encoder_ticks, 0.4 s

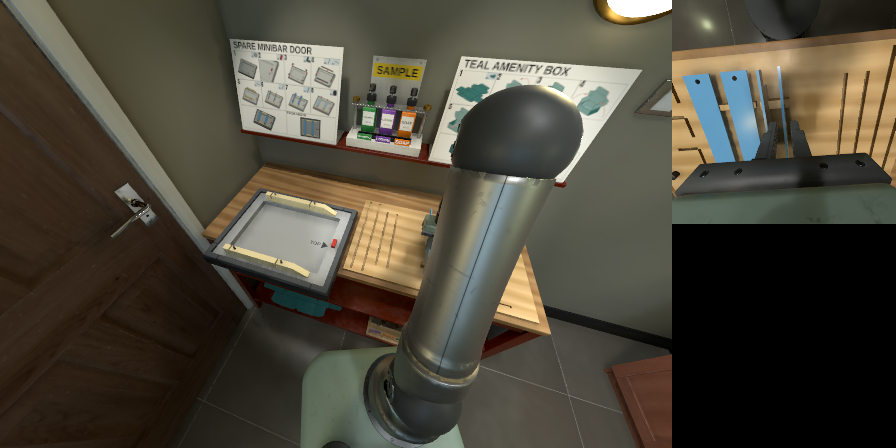R joints 8 21 -23 123 13 38 -18, 407 -191 101, 0 0 -100, 36 93 0, 18. Torso joints 469. Base. Camera 9 146 697, 66 -4 -75, -6 -100 0
2133,2285,1786,3443,2194,2486,1842,18,469,0,0,2048

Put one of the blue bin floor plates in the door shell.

2157,2334,1811,3457,2228,2426,1813,18,469,0,0,2048
